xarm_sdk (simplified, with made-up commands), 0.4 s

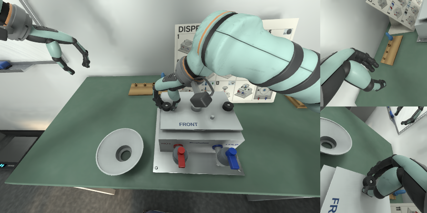R 482 45 134, 0 -1 -100, 36 93 -1, 23, tips 12 20 104, 20 53 105, 4 56 105. L 530 310 221, 0 0 -100, -91 42 0, 31, tips 13 -18 105, 20 -61 105, 5 -61 105. Base. Camera 261 15 385, 64 14 -75, 15 -99 -5
right.set_servo_cartesian([482.0, 45.3, 134.2, -179.5, 0.1, 158.9])
right.set_gripper_position(239)
right.move_thumb(12.1, 19.6, 104.1)
right.move_index(20.1, 53.3, 105.5)
right.move_middle(3.9, 56.3, 105.5)
left.set_servo_cartesian([530.4, 310.1, 221.3, 179.9, -0.3, -115.1])
left.set_gripper_position(326)
left.move_thumb(13.2, -17.6, 104.9)
left.move_index(20.3, -61.3, 105.4)
left.move_middle(4.9, -61.0, 105.1)
base.move(0.0, 0.0, 0.0)

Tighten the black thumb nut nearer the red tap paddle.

right.set_servo_cartesian([481.2, 45.3, 134.2, -179.7, -0.1, 185.9])
right.set_gripper_position(191)
right.move_thumb(12.9, 23.1, 105.0)
right.move_index(20.0, 55.7, 105.3)
right.move_middle(4.9, 53.5, 105.5)
left.set_servo_cartesian([530.5, 311.1, 221.0, 179.9, -0.3, -115.1])
left.set_gripper_position(331)
left.move_thumb(13.0, -17.7, 104.9)
